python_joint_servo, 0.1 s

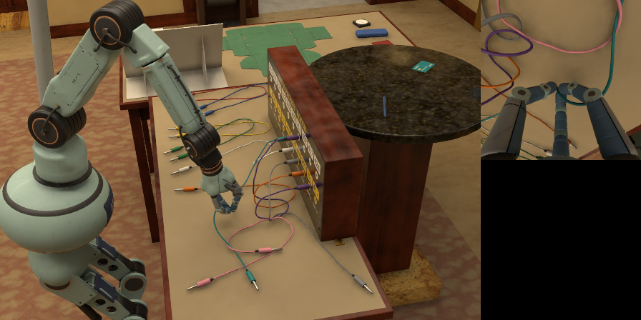R joints 28 25 120 34 21 121, 408 -189 47, 22 5 -97, -98 1 -22, 2, tips 0 -16 147, 7 0 144, -3 2 143. Torso joints 278. Base. Camera 280 -1403 1085, 11 80 -58, 98 -17 -4
arm.servo_j([0.493, 0.445, 2.090, 0.599, 0.372, 2.111])
arm.gripper.move(0.002)
arm.move_thumb(0.000, -0.016, 0.147)
arm.move_index(0.007, 0.000, 0.144)
arm.move_middle(-0.003, 0.002, 0.143)
torso.move(0.278)
base.move(0.000, 0.000, 0.000)

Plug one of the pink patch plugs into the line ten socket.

arm.servo_j([0.448, 0.448, 2.103, 0.394, 0.348, 2.336])
arm.move_thumb(0.000, -0.015, 0.146)
arm.move_index(-0.005, -0.001, 0.138)
arm.move_middle(0.007, -0.002, 0.137)
